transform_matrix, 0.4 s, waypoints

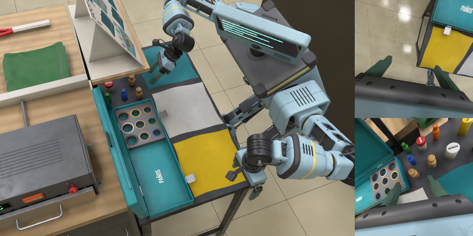R 526 -170 123, 67 1 -74, -21 -95 -21, 69. L 406 439 229, 0 0 -100, 0 -100 0, 110. Base. Camera 819 783 1278, -23 -51 -83, -94 35 5
right matrix: 0.711 -0.214 0.670 0.526 -0.299 -0.954 0.013 -0.170 0.636 -0.210 -0.742 0.123; gripper: 0.069
left matrix: 1.000 0.000 0.000 0.406 0.000 -1.000 0.000 0.439 0.000 0.000 -1.000 0.229; gripper: 0.110
base: 0.000 0.000 0.000

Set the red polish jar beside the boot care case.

right matrix: 0.718 -0.079 0.692 0.604 -0.121 -0.993 0.012 -0.213 0.686 -0.092 -0.722 0.108; gripper: 0.066
left matrix: 1.000 0.000 0.000 0.406 0.000 -1.000 0.001 0.439 0.000 -0.001 -1.000 0.229
